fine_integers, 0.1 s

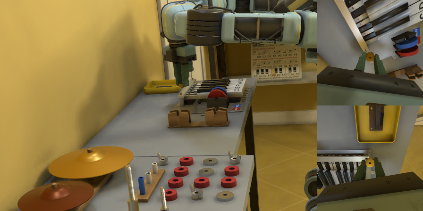R 553 -157 84, 1 0 -100, 23 -97 1, 23. L 531 83 84, 0 0 -100, -79 61 0, 23. Base. Camera 146 1732 468, 27 -93 -26, -96 -25 -11
55302,-15669,8384,31158,3557,93,2314,53149,8263,8378,-13798,28163,43,2317,0,0,0

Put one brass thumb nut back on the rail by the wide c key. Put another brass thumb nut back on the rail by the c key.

55643,-13836,8506,30387,7832,92,1457,53741,6427,8913,-19206,24704,-7,1457,2,0,-1
